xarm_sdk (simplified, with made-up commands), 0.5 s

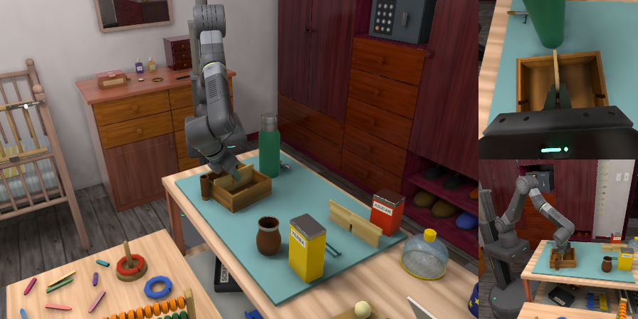R 569 25 849, -26 45 -86, 87 50 0, 5. Camera 1601 -97 1468, -87 11 -47, 15 99 -4
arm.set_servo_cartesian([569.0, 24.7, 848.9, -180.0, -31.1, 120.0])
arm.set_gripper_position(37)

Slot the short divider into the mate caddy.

arm.set_servo_cartesian([568.7, 24.6, 846.3, -179.8, -30.6, 119.9])
arm.set_gripper_position(181)
